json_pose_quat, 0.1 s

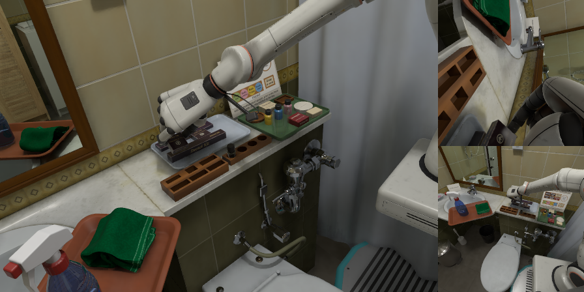R 661 421 84, 63 -9 -77, 20 98 4, 27, tips 21 34 176, 22 100 178, 9 64 89, -14 61 80, -31 59 72. Base. Camera -34 878 577, 63 -55 -55, -71 -69 -12
{"arm": {"position": [0.661, 0.421, 0.084], "rotation": [0.339, 0.101, 0.935, -0.013], "gripper": 0.027, "thumb": [0.021, 0.034, 0.176], "index": [0.022, 0.100, 0.178], "middle": [0.009, 0.064, 0.089], "ring": [-0.014, 0.061, 0.080], "little": [-0.031, 0.059, 0.072]}, "base": [0.000, 0.000, 0.000]}

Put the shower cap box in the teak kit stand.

{"arm": {"position": [0.641, 0.436, 0.088], "rotation": [0.412, 0.098, 0.906, -0.015], "gripper": 0.012, "thumb": [0.022, 0.043, 0.174], "index": [0.023, 0.091, 0.176], "ring": [-0.014, 0.061, 0.079], "little": [-0.030, 0.059, 0.072]}}
